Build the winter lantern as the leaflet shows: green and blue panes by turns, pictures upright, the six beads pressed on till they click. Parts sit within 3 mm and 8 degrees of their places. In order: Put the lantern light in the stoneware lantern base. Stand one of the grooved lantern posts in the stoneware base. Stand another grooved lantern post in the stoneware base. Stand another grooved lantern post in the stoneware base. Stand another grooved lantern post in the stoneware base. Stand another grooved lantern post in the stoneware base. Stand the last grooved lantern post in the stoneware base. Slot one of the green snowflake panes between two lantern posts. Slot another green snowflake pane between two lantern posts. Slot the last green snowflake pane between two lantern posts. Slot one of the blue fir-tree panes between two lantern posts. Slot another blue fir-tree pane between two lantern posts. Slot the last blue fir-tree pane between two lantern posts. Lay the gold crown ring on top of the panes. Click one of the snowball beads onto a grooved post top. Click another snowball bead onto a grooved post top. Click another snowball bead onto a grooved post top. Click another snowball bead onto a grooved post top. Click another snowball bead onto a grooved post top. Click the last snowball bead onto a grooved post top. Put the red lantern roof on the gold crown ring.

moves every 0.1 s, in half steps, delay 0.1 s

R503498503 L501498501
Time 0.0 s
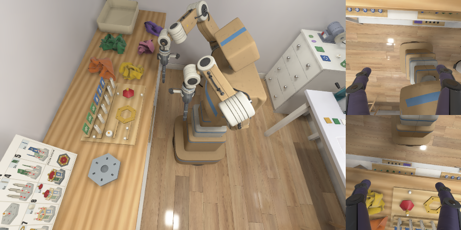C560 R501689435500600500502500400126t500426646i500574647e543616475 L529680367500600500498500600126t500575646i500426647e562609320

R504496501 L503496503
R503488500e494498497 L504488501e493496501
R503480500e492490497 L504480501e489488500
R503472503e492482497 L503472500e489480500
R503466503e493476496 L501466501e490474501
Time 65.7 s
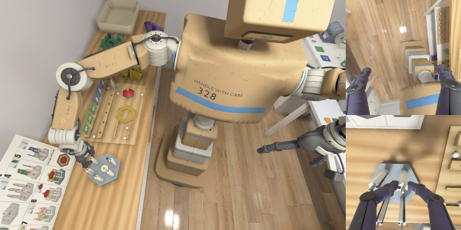C560 R414714304500600499507501600012t500485646i500514646e427608345 L590607280500600500403500523126t500575646i500426647e643539298

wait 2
Rt500507497i500490496
R501494501t500499500i500499500
Rt500498500i500502500
R503494503t500496500i500504500
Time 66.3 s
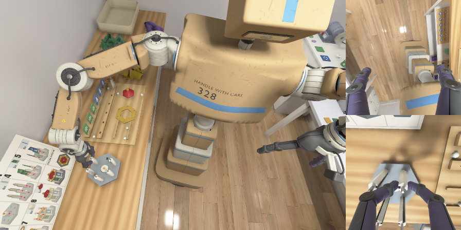C560 R414714304500600499507501600015t500484646i500515646e427608345 L590607280500600500403500523126t500575646i500426647e643539298

Rt500492500i500509500
R504490501
R503474500
R503456503t500499500
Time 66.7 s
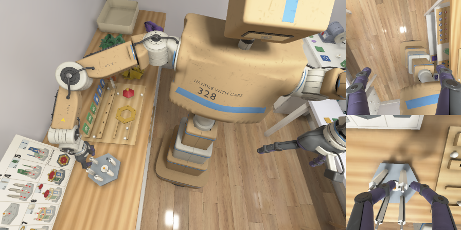C560 R414712304500600499507501600031t500476646i500523646e427607346 L590607280500600500403500523126t500575646i500426647e643539298

R504446516500502500500
R503446534500508500500
R502456565500514500500
R503470595501520499500
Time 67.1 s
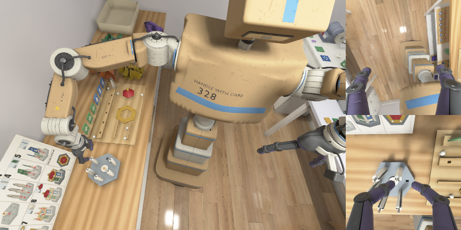C560 R414701312499600499512502599032t500475646i500524646e422601358 L590607280500600500403500523126t500575646i500426647e643539298

R503480615501526499500
R502488619501528499500
R503494620501526499500
R503496623501528499500
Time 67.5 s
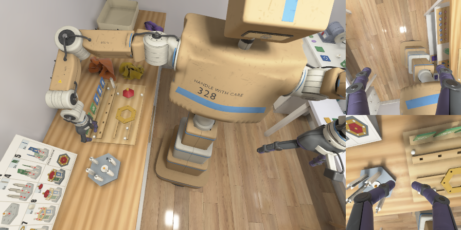C560 R414699334499600499530501595032t500475646i500524646e421600377 L590607280500600500403500523126t500575646i500426647e643539298

R502496622501528499500e527506611
R502496622501528499500
R505498619500526500500
R503496623500526500500e553500600
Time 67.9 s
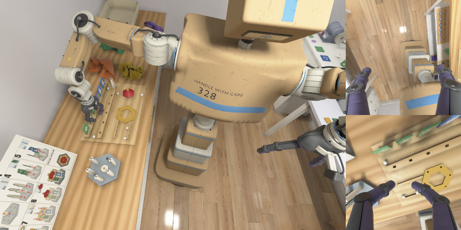C560 R414699361500600499549501587032t500475646i500524646e426601402 L590607280500600500403500523126t500575646i500426647e643540298

R503496623501528499500e559498591
R503496620501528499500e560494578
R502496622500528500500e563492570
R502496622500528500500e563486561
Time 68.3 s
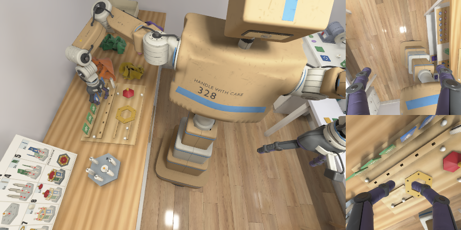C560 R415698391500600499569501573032t500475646i500524646e443600427 L590607280500600500403500523126t500575646i500426647e643539297

R503498620501526501500e553486549
R502498622501526501500e553490540
R502502622500528500500e542488532
R502508619500528500500e527482519
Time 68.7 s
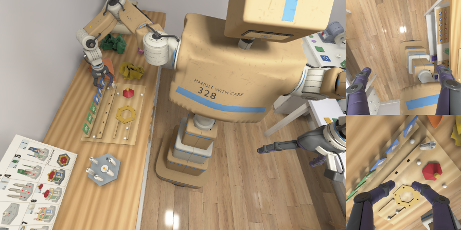C560 R415699414500600499581501559032t500475646i500524646e453598435 L590607280500600500403500523126t500575646i500426647e642540297

R503516603503524500500e514498511
R502526585503518500500
R502538551501512501500
R501546521
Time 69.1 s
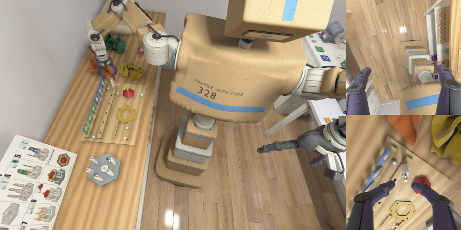C560 R415704435500600499589500545032t500475646i500524647e457598437 L590607281500600500403500523126t500575646i500426647e642540297

R501544504
R501536499
R503520497
hold
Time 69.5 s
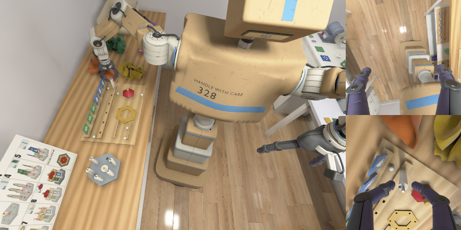C560 R415713436500600500590500544032t500475646i500524647e455605436 L590607280500600500403500523126t500575646i500426647e642540297

hold
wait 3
R501498499
hold
hold
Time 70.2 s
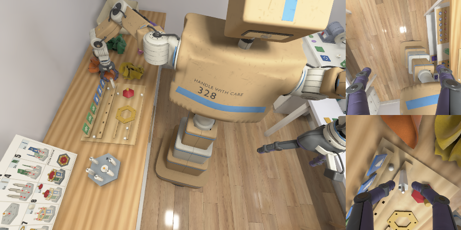C560 R415714436500600500590500544032t500475646i500524647e455606436 L590607280500600500403500523126t500575646i500426647e642540297

hold
R501496501t500505500i500495500
hold
R500496500t500505500i500495500
Rt500505500i500495500
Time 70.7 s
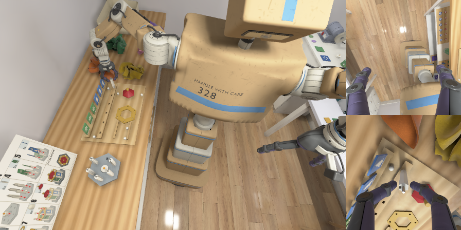C560 R415714436500600500590500544024t500480646i500520647e455606436 L590607280500600500403500523126t500575646i500426647e642540297

Rt500505500i500495500
Rt500505500i500495500
Rt500505500i500495500
Rt500503499i500495498
Rt500507496i500487494
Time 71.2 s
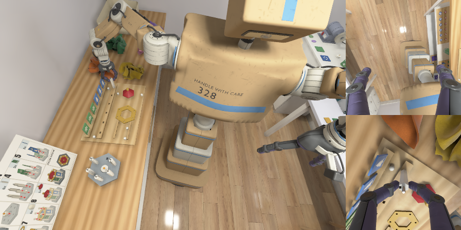C560 R415714436500600500590500544015t500485647i500516647e455606435 L590607280500600500403500523126t500575646i500426647e642540297

R501494501t500512494i500479490
R503476500t500513494
R504458493t500514494
R506452469
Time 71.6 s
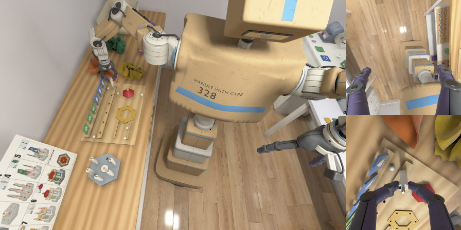C560 R415712436500600500590500544012t500486645i500514646e455604436 L590607281500600500403500523126t500575646i500426647e642540297

R509456438
R511468408e492490497
R511482388e480508488
R512490381e468510478
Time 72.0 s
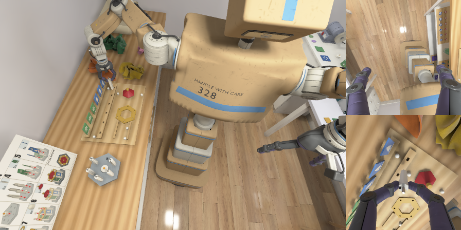C560 R416703423499600500590500544012t500486645i500515646e456598437 L590607281500600500403500523126t500575646i500426647e642540297

R514492380e455516468
R515494381e449518460
R514496380e444518451
R515496381e436516434
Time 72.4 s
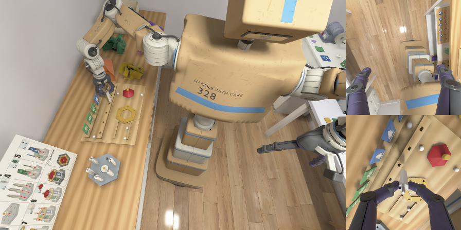C560 R418702397499600500590500544012t500486645i500515646e447601430 L590607280500600500403500523126t500575646i500426647e642540298

R515496379e434516424
R514496380e434508413
R512494381
R512492381e439480383
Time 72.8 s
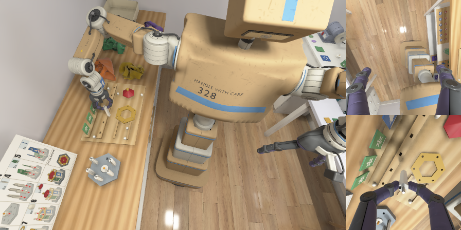C560 R421702370499600500590500544012t500486645i500515646e433604414 L590607280500600500403500523126t500575646i500426647e642540297

R514494380e449476374
R517498383
R515496381
R515498384
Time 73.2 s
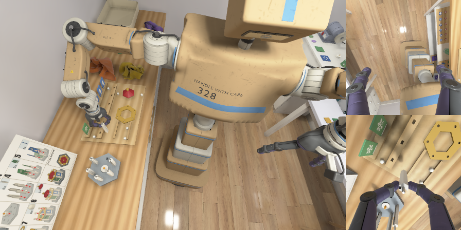C560 R423702340500600501590500544012t500486645i500514646e421600380 L590607280500600500403500523126t500575646i500426647e643540297

R515504387
R514514394
R512524410
R509530446
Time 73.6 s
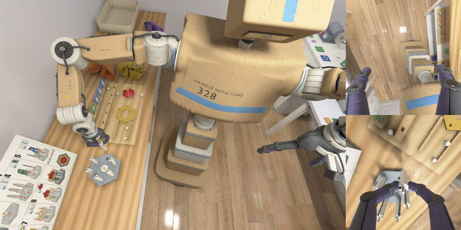C560 R426704318500600501590500544012t500486645i500514646e422601361 L590607280500600500403500523126t500575646i500426647e643539298

R503530477
R501518496
hold
hold
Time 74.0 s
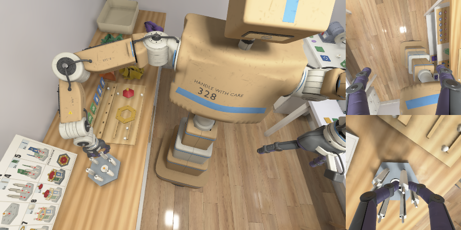C560 R426710310500600500590500544012t500486645i500514646e425604351 L590607280500600500403500523126t500575646i500426647e643539298

hold
hold
hold
R503496503
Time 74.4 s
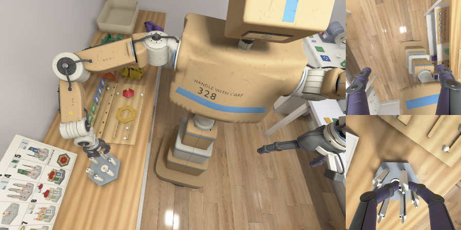C560 R426710310500600500590500544012t500486645i500514646e424604351 L590607280500600500403500523126t500575646i500426647e643539298

hold
R503496503
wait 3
R503498503500498500500
R503500503
R503500503
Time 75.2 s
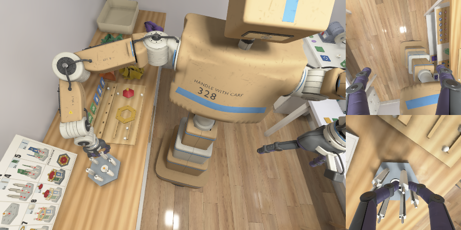C560 R426710310500600500589500545012t500486645i500514646e424604352 L590607280500600500403500523126t500575646i500426647e643539298

R503502503
R503504503
R501506501
R501506501
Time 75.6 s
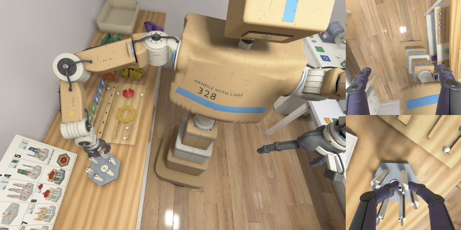C560 R426712311500600500589500545012t500486645i500514646e425605351 L590607280500600500403500523126t500575646i500426647e643539298

R503506503
R503506503499500501500
R501504501
hold
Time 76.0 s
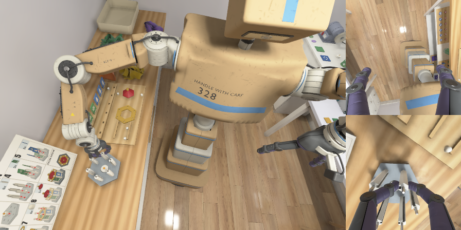C560 R426714311500600500589500545012t500486645i500514646e425606351 L590607280500600500403500523126t500575646i500426647e643539298

R504498501
hold
hold
Rt500510496i500485494
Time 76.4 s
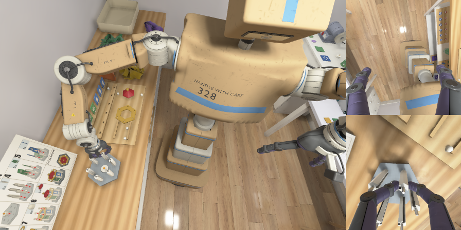C560 R427715310500600500589501545012t500486645i500515646e425607351 L590607280500600500403500523126t500575646i500426647e643539298

R501494501t500503499i500495499
Rt500499500i500501500
R503494503t500497500i500503500
R503494503t500495500i500505500
R501490501t500492500i500508500
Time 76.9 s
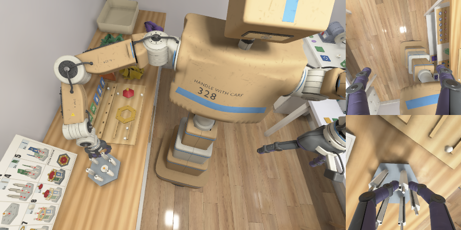C560 R426714311500600500589501545019t500482646i500518646e425606351 L590607280500600500403500523126t500575646i500426647e643539298

R501474501i500506500e499482496
R503458503i500503500e496474504
R497454508500502500500t500499500e493480515
R487460518500506500500
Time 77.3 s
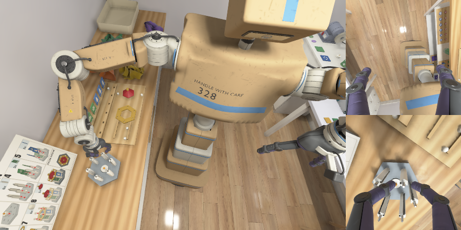C560 R426707311499600499590501544031t500476646i500523646e424602354 L590607280500600500403500523126t500575646i500426647e643539297

R467476541500516500500
R448492562503524500500
R436504577501530499500
R428508584500532500500
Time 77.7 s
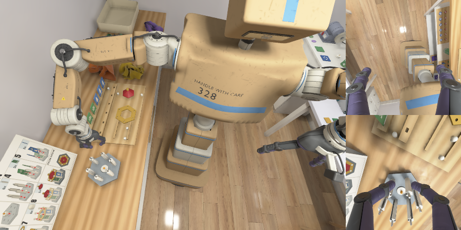C560 R417705321500600500595500532031t500476646i500523646e422601362 L590607280500600500403500523126t500575646i500426647e643539298

R424510591500534500500
R427510588500532500500
R428512584499532501500
R436514574500528503500
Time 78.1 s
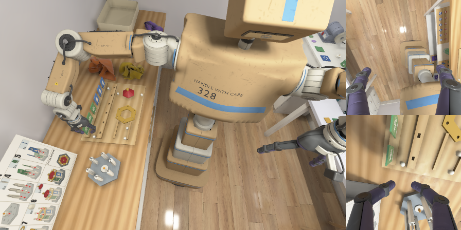C560 R399708342501600500600500504031t500476646i500523646e421602378 L590607280500600500403500523126t500575646i500426647e643540297

R456524555501520501500
R476532532501512501500
R491536514
R500532503499502501500
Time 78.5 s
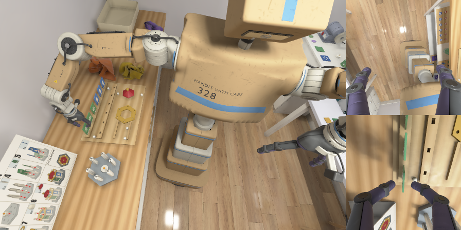C560 R391714350500600501600500494031t500476646i500523646e421604377 L590607280500600500403500523126t500575646i500426647e643540297

R503518503
hold
hold
hold
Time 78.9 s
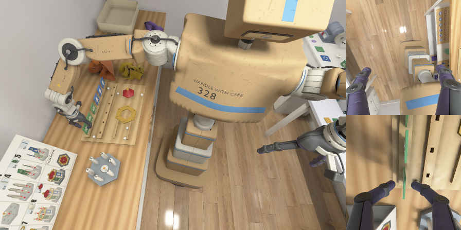C560 R391718350500600500600500493031t500476646i500523646e421606375 L590607280500600500403500523126t500575646i500426647e643540297

R504496499t500504500i500495500
hold
Rt500504500
Rt500504500i500495500
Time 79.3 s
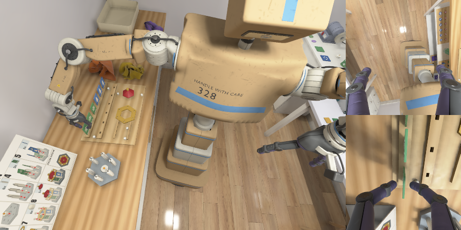C560 R392718350500600500600500493023t500480646i500519646e421606375 L590607280500600500403500523126t500575646i500426647e643540297

Rt500504500i500495500
Rt500504500i500495500
Rt500504500i500495500
Rt500504500i500495500
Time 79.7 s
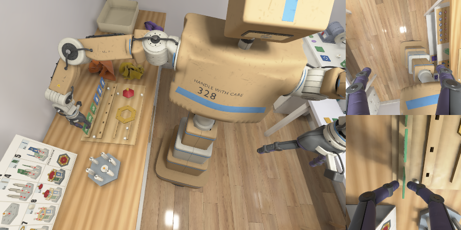C560 R392718350500600500600500493012t500485646i500513647e421606375 L590607280500600500403500523126t500575646i500426647e643540297

Rt500504500i500495500
Rt500504500i500495500
Rt500504500i500495500
Rt500504500i500495500
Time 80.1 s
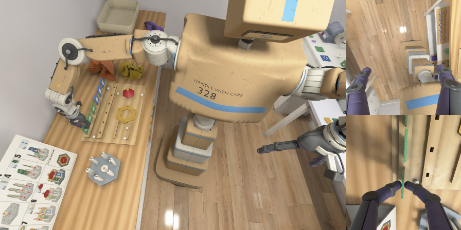C560 R392718350500600500600500493002t500490646i500508647e421606375 L590607280500600500403500523126t500575646i500426647e643540297

Rt500502499i500496498
R504494501t500508496i500487493
R504478501t500514492i500478487
R503458500t500516491i500477486
R500440494500496500500t500516492i500477487
